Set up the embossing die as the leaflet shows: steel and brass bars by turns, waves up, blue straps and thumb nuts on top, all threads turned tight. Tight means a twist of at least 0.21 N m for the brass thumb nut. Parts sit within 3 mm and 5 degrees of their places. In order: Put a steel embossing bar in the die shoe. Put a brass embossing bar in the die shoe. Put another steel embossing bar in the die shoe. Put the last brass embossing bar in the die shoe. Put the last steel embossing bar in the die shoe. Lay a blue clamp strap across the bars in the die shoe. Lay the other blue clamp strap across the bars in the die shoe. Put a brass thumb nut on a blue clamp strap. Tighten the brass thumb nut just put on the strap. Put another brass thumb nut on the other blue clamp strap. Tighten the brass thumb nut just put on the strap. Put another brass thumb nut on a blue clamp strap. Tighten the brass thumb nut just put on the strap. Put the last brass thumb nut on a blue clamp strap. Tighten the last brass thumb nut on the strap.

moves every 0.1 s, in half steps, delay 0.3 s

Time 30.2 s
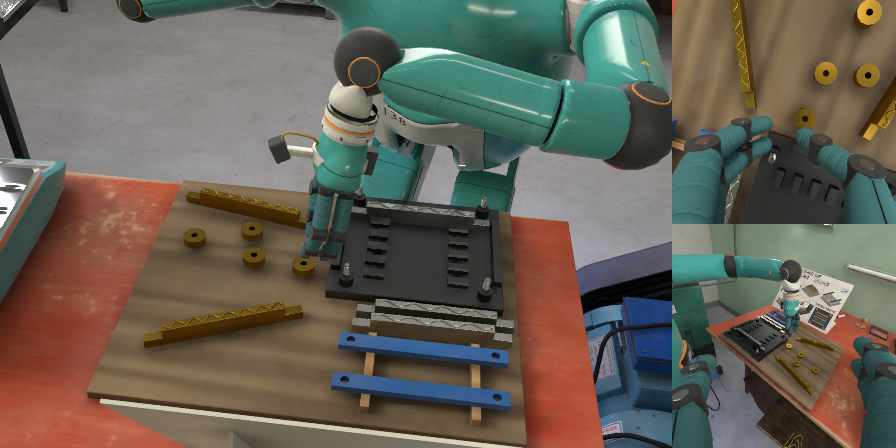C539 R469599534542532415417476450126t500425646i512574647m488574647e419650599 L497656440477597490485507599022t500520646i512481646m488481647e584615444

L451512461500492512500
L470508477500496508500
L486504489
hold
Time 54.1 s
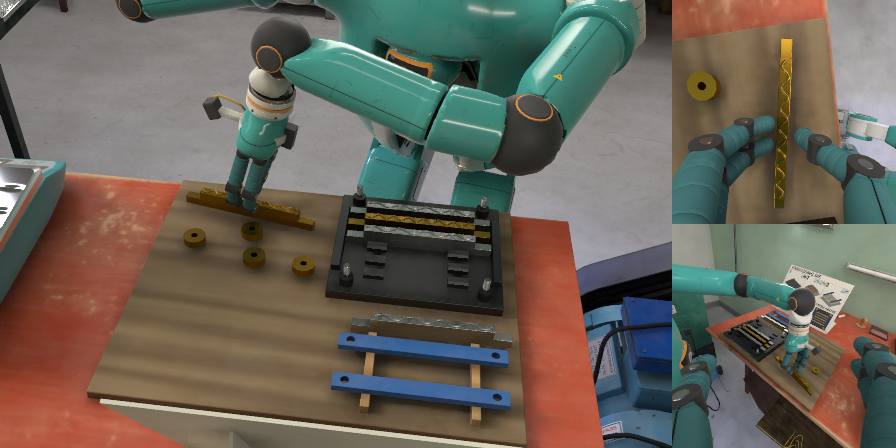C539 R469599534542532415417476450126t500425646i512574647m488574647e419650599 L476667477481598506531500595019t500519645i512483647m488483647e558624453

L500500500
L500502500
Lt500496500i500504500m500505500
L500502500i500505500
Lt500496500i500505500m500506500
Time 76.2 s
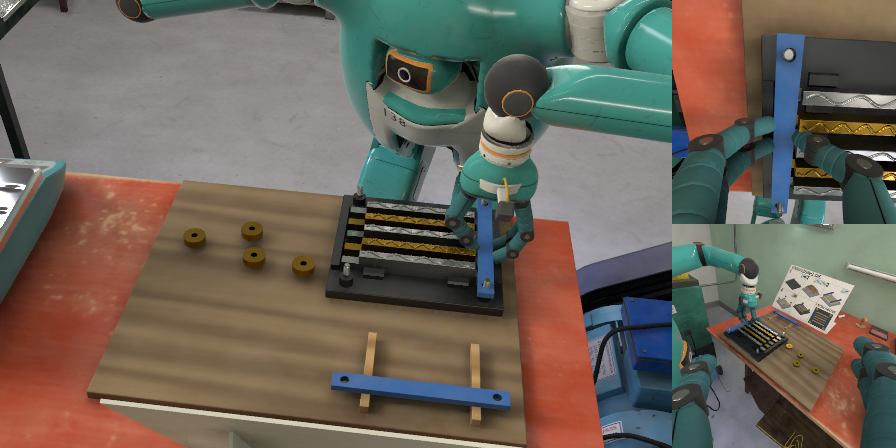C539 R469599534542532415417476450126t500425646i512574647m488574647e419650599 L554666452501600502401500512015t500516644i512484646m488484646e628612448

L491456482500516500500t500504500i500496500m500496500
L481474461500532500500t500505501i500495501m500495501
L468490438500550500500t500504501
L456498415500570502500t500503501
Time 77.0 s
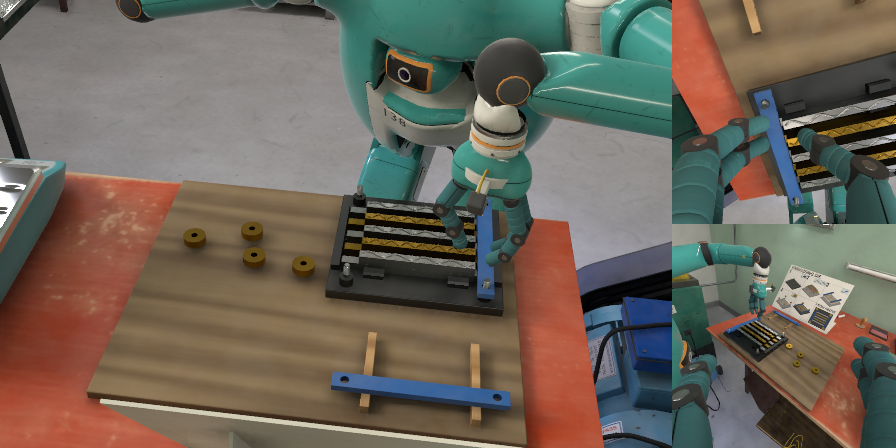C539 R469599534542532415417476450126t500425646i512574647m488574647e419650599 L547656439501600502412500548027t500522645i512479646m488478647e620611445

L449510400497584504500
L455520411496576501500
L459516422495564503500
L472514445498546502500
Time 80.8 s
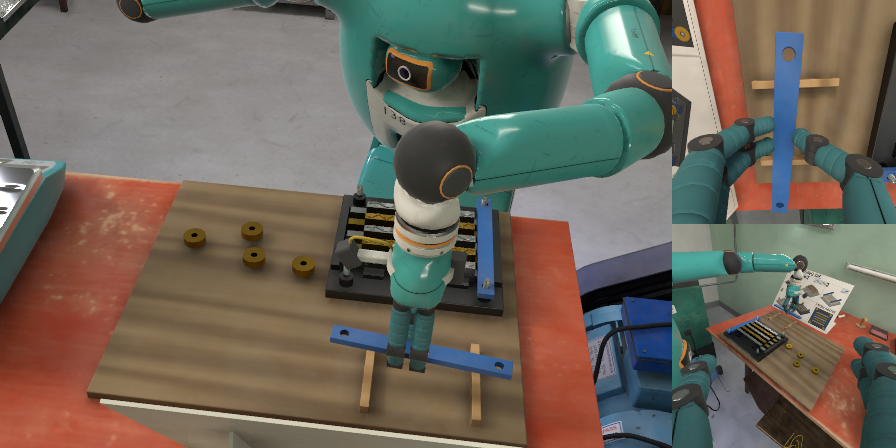C539 R469599534542532415417476450126t500425646i512574647m488574647e419650599 L525657402500600499524501597014t500516644i512485645m488485646e586611443

L478498596500564500500
L478500596500566500500
L481498594502564498500
L481498594502564498500
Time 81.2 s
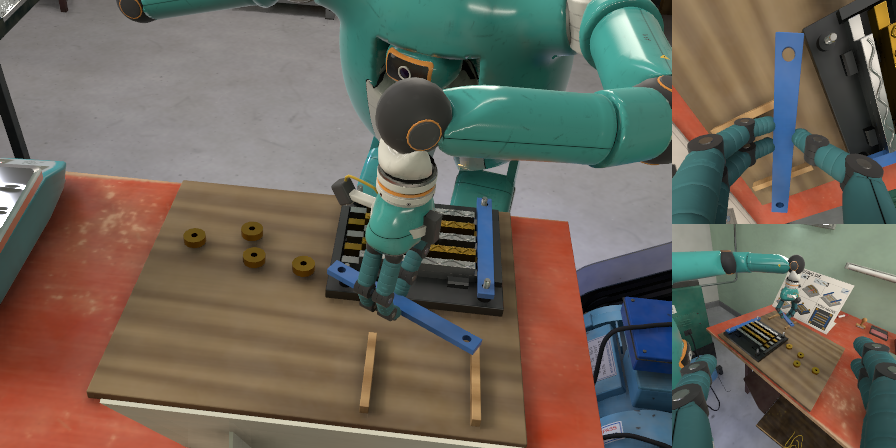C539 R469599534542532415417476450126t500425646i512574647m488574647e419650599 L521656421500600499563501577014t500516644i512485645m488485646e592612443

L478500596502564500500
L478506596502564500500
L482508586502560500500
L485510572500550500500
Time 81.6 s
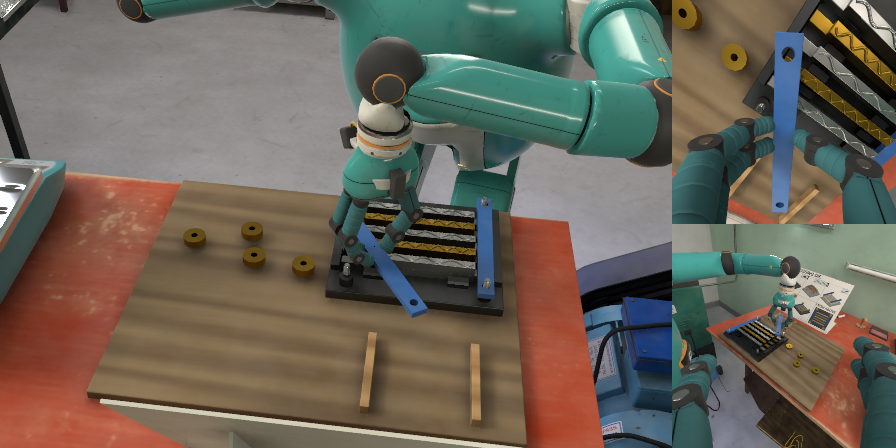C539 R469599534542532415417476450126t500425646i512574647m488574647e419650599 L517657442500600499592500538014t500516644i512485645m488485646e591613443

L488508557500538500500
L492506537502524500500
L496502518502512500500
hold
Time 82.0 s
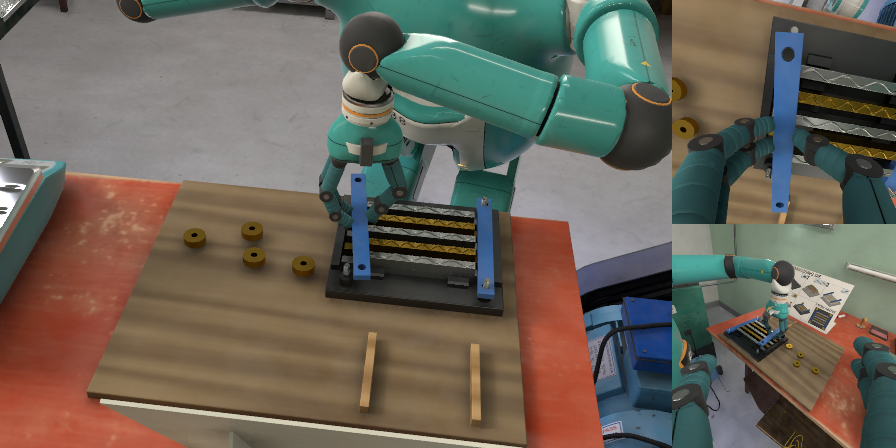C539 R469599534542532415417476450126t500425646i512574647m488574647e419650599 L513659460500600499600500497014t500516644i512485645m488485646e585615443

L500500502
L500500500500500500500
hold
L500500500496500499500m500519491
L500504502491502502500
L499506504489502502500
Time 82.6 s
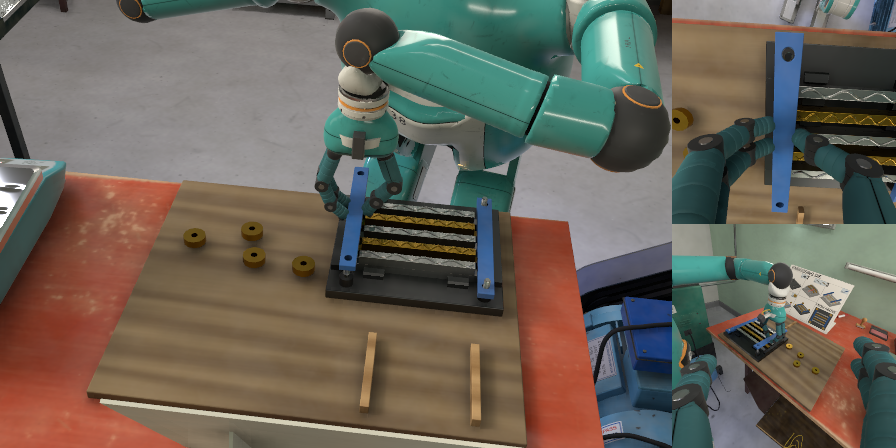C539 R469599534542532415417476450126t500425646i512574647m488574647e419650599 L512660463500600500599500488014t500516644i512485645m488485646e583616444

L500508502
L500510500
L500510500
L500510500
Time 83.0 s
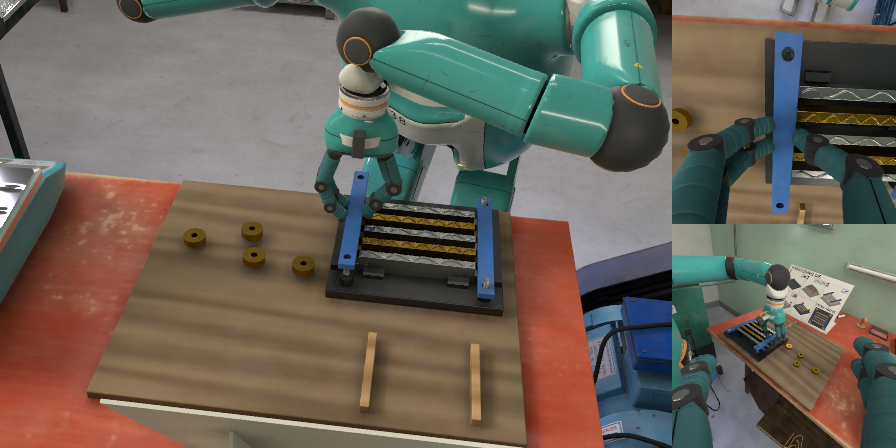C539 R469599534542532415417476450126t500425646i512574647m488574647e419650599 L512661464499600495599500487014t500516644i512485645m488485646e583615444

L500510500
L500510500
L500510500
L500512500
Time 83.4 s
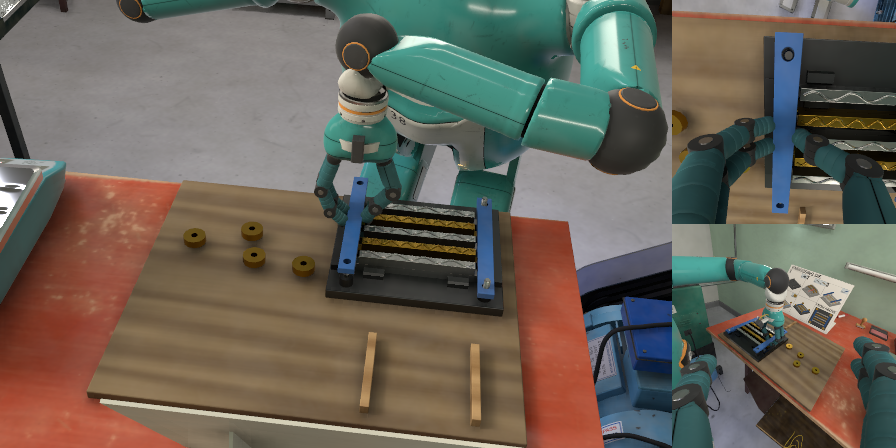C539 R469599534542532415417476450126t500425646i512574647m488574647e419650599 L512663464499600495599500488014t500516644i512485645m488485646e583617444

L500514498
L500508500
L500494500
hold
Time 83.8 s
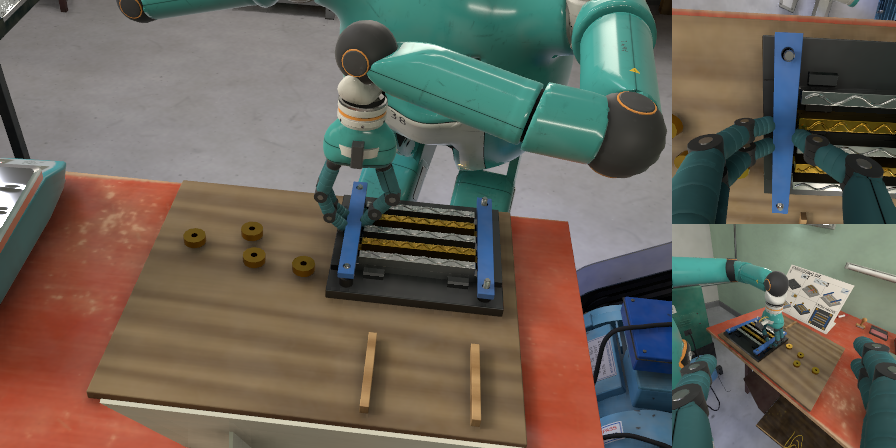C539 R469599534542532415417476450126t500425646i512574647m488574647e419650599 L512665464499600495599500488014t500516644i512485645m488485646e583618444

hold
hold
hold
hold
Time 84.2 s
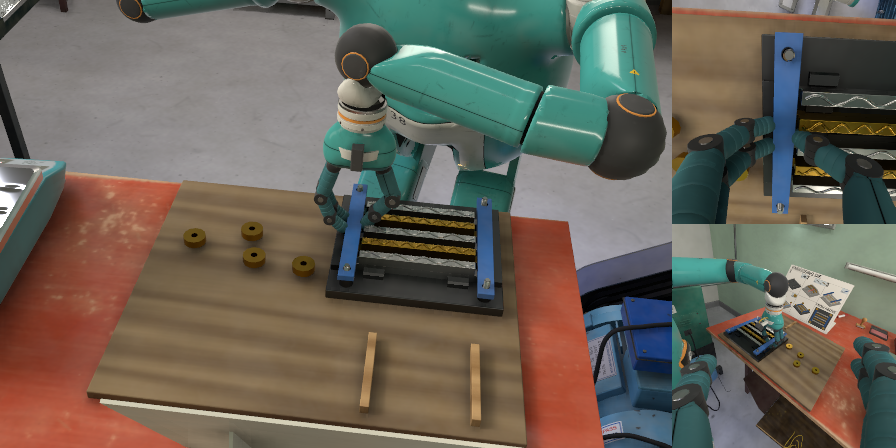C539 R469599534542532415417476450126t500425646i512574647m488574647e419650599 L512666464499600495599500488014t500516644i512485645m488485646e583618444

L500498500
L502502498
L502504498
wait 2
L500502500t500488495i500510497m500511496
Lt500499500i500501500m500501500
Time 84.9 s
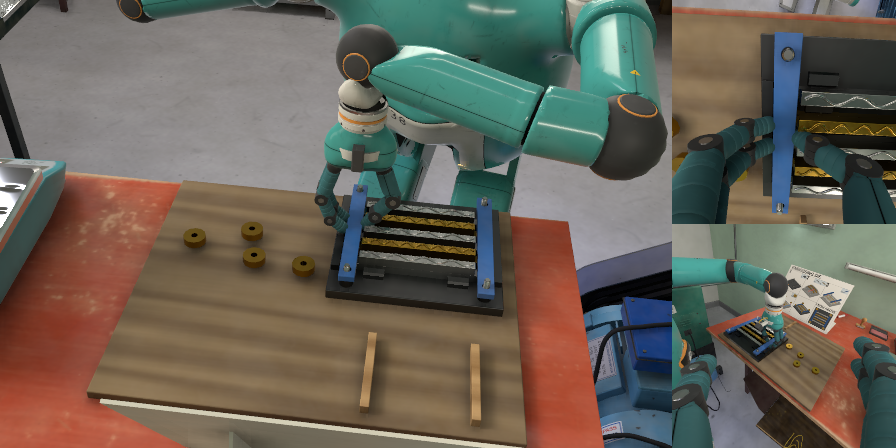C539 R469599534542532415417476450126t500425646i512574647m488574647e419650599 L512666464499600495599500488014t500516644i512485645m488485646e583618444

L500496500t500501500i500499500m500499500
L500480498
L498464498500498500500
L495452497500494500500t500501500i500498500m500499500
L485460495500486500500t500509500i500491500m500491500e487452505
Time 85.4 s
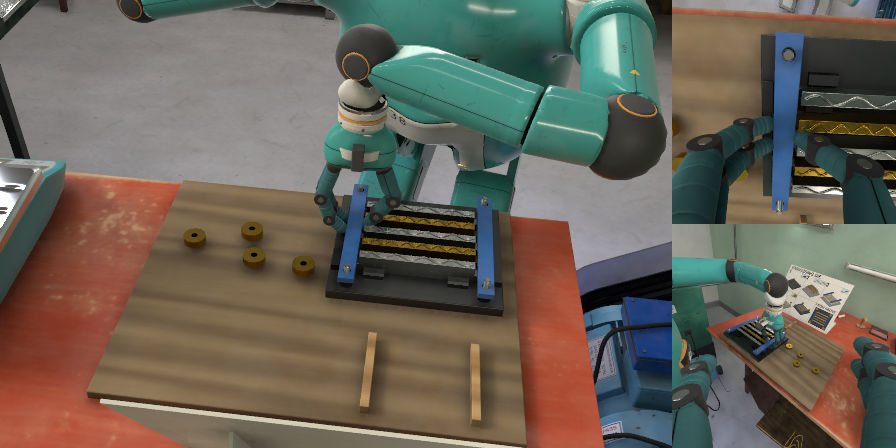C539 R469599534542532415417476450126t500425646i512574647m488574647e419650599 L512665464499600495599500488018t500518645i512483646m488483646e583618444

L467476489502472500500t500510501i500491501m500490501e474456509
L449490481502454500500i500492501
L433500476504436501500t500504501
L422502472504426501500m500498500
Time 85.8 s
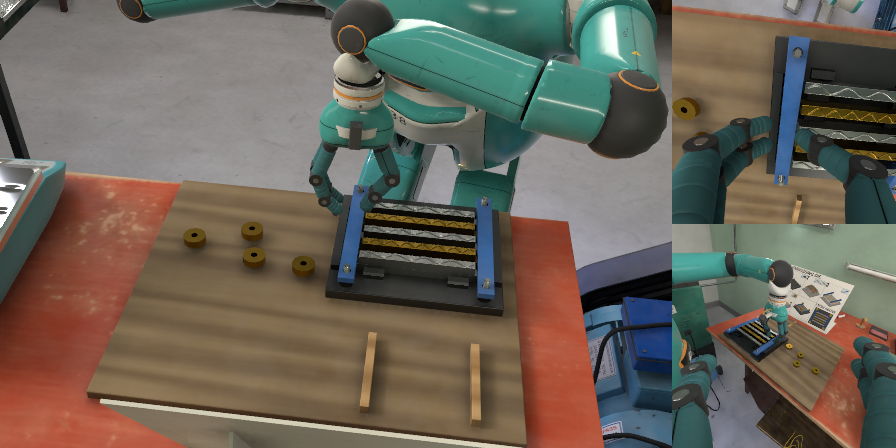C539 R469599534542532415417476450126t500425646i512574647m488574647e419650599 L510657462499600495600500496025t500522644i512479646m488479646e582611444

L418506471504422501500
L422512472502426500500t500501500
L431520476502436502500
L447522481499450504500
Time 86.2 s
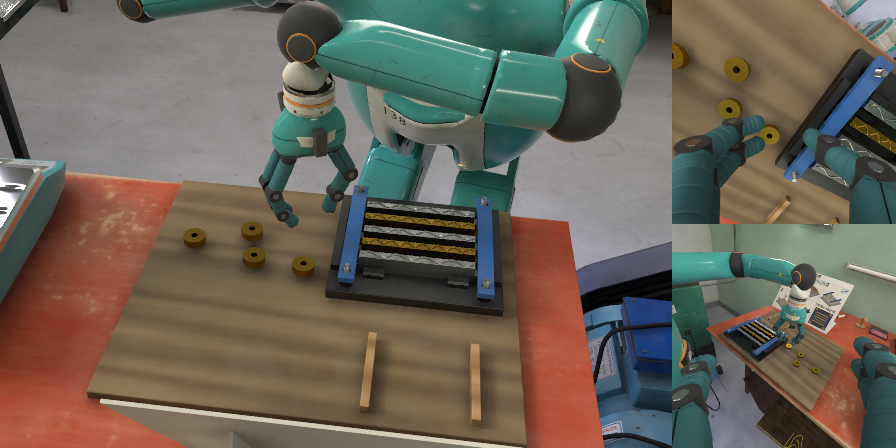C539 R469599534542532415417476450126t500425646i512574647m488574647e419650599 L495656457501600498590500544037t500527645i512473646m488474647e570609448

L466520487500468502500
L481514492500482502500
L492506498500492502500
hold
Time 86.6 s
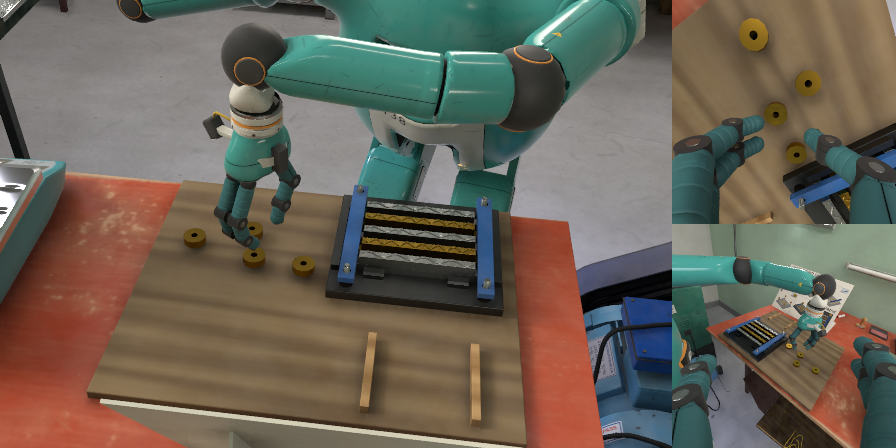C539 R469599534542532415417476450126t500425646i512574647m488574647e419650599 L482660452501600500563500578038t500528645i512473646m488473647e556610455

hold
L500514500
L500530500500498500500
L502536500
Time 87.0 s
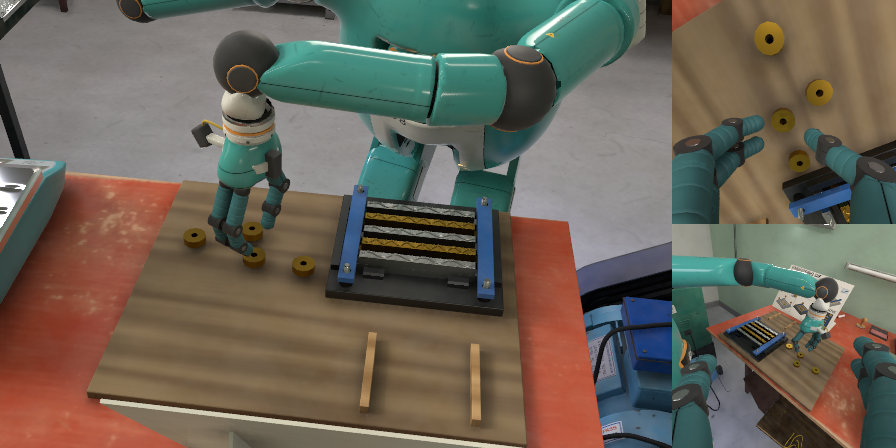C539 R469599534542532415417476450126t500425646i512574647m488574647e419650599 L480661452500600500558500581038t500528645i512473646m488473647e554611456

L500534500
L500526500
L500520502
L500512500
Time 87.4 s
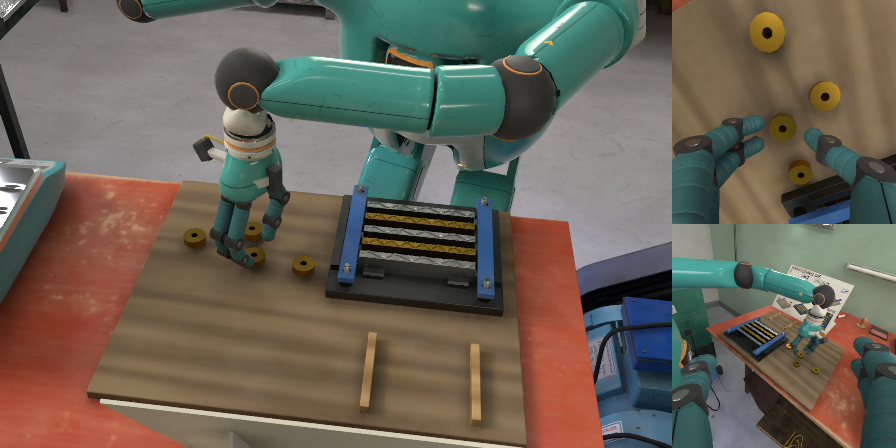C539 R469599534542532415417476450126t500425646i512574647m488574647e419650599 L480668452500600500557500582038t500528645i512473646m488473647e554614456

hold
L500500500
hold
hold
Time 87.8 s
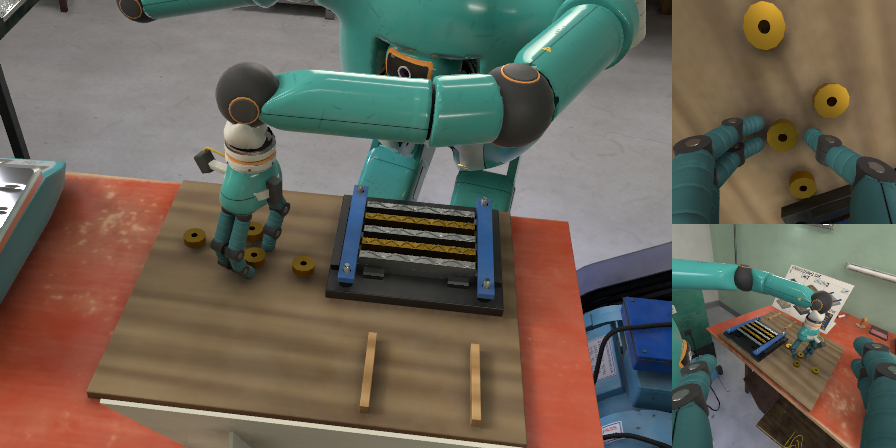C539 R469599534542532415417476450126t500425646i512574647m488574647e419650599 L480671452500600500557500582038t500528645i512473646m488473647e555616455

hold
Lt500496500i500504500m500504500
L500498500t500495500i500505500m500505500
Lm500505500
Lt500495500i500505500m500505500
Lt500495500i500505500m500505500
Lt500498500i500501500m500501500
Lt500497499i500502499m500503499
Lt500493497i500505498m500506498
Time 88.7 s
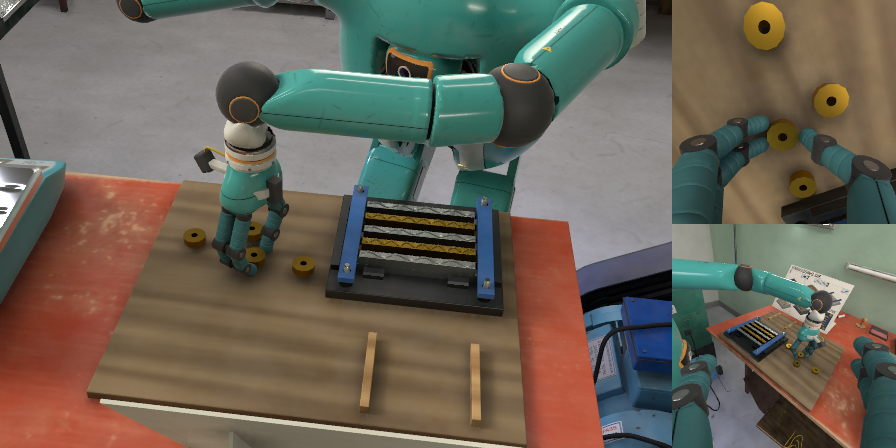C539 R469599534542532415417476450126t500425646i512574647m488574647e419650599 L480671452500600500557500582027t500523645i512478646m488478647e555616455

L500498500t500490496i500508497m500509497
L500484500i500507498
L500464500t500491497
L502446500498498502500
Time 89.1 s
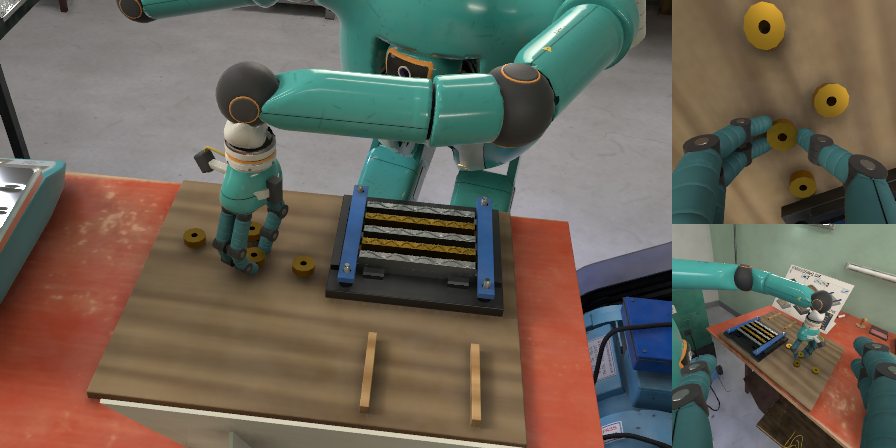C539 R469599534542532415417476450126t500425646i512574647m488574647e419650599 L480671452500600500557500582022t500520645i512481646m488481646e555616455

L504436499498496500500
L513442495500482500500
L524458493502466500500
L541480490500446498500
